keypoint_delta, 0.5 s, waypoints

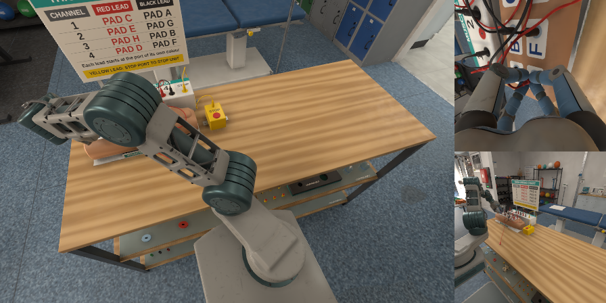R -449 581 485, -16 85 50, -49 38 -79, 7, tips 0 -16 156, 10 0 154, 0 10 154, -16 0 156. Base. Head -18 56. Camera 1526, 0 83 56, 100 0 0

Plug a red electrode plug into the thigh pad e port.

R500503501496503494503498505t500512494i486500491m500487492r519500489 B500500500 E501500
